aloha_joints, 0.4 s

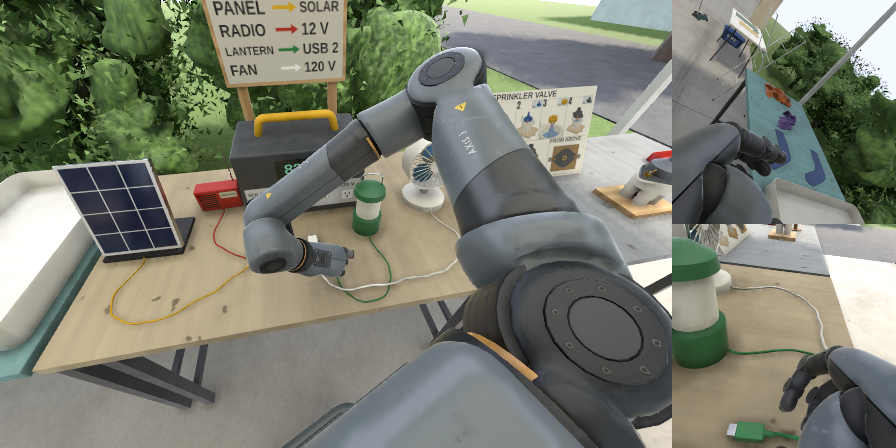R joints 99 54 -111 114 -96 95 32, 423 -209 50, 44 -19 -88, -57 -81 -11, 16, tips 17 23 107, 26 69 108, 6 44 75, -13 41 67. L joints -40 38 96 124 -85 74 -103, 267 518 419, 90 -36 -25, -34 -93 15, 96, tips 17 13 122, 29 -106 123, 6 -107 125, -18 -107 121. Torso joints 583. Base. Head -32 46. Camera 118 -42 539, 59 -36 -72, -53 -85 0
[-0.695, 0.665, 1.670, 2.171, -1.476, 1.291, -1.805, 1.00, 0.017, 0.013, 0.122, 0.029, -0.106, 0.123, 0.006, -0.107, 0.125, -0.018, -0.107, 0.121, 1.726, 0.951, -1.937, 1.992, -1.669, 1.656, 0.557, 0.17, 0.017, 0.023, 0.107, 0.026, 0.069, 0.108, 0.006, 0.044, 0.075, -0.013, 0.041, 0.067, 0.583, 0.000, 0.000, 0.000, -0.556, 0.808]

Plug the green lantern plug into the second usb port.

[-0.695, 0.665, 1.670, 2.171, -1.476, 1.291, -1.805, 1.00, 0.017, 0.013, 0.122, 0.029, -0.106, 0.124, 0.006, -0.107, 0.125, -0.018, -0.107, 0.121, 1.715, 0.919, -1.951, 2.004, -1.669, 1.684, 0.579, 0.17, 0.017, 0.023, 0.107, 0.026, 0.069, 0.108, 0.006, 0.043, 0.075, -0.013, 0.041, 0.067, 0.583, 0.000, 0.000, 0.001, -0.555, 0.808]
